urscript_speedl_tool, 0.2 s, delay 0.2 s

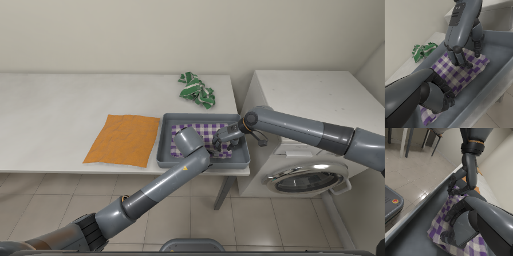R 139 626 384, -1 100 1, -100 -1 3, 24, tips 17 27 124, 25 67 125, 6 67 124, -14 67 121. L 14 618 347, -4 99 -14, -18 -15 -97, 0, tips 17 -41 123, 24 -52 124, 6 -51 124, -13 -52 121. Base. Head 0 52. Camera 1464, 0 78 62, 100 0 0

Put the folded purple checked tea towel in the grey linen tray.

speedl(in_tool([-0.009, -0.004, 0.007, 0.04, 0.00, -0.04]), a=5) # right
rq_move(191) # right
set_thumb([0.000, 0.000, 0.000]) # right
set_index([0.000, 0.000, 0.000]) # right
set_middle([0.000, 0.000, 0.000]) # right
set_ring([0.000, 0.000, 0.000]) # right
speedl(in_tool([0.002, -0.007, 0.020, 0.00, 0.00, 0.00]), a=5) # left
rq_move(255) # left
set_thumb([0.000, 0.000, 0.000]) # left
set_index([0.000, 0.000, 0.000]) # left
set_middle([0.000, 0.000, 0.000]) # left
set_ring([0.000, 0.000, 0.000]) # left
set_base([0.000, 0.000, 0.00])
set_head([0.00, 0.00])
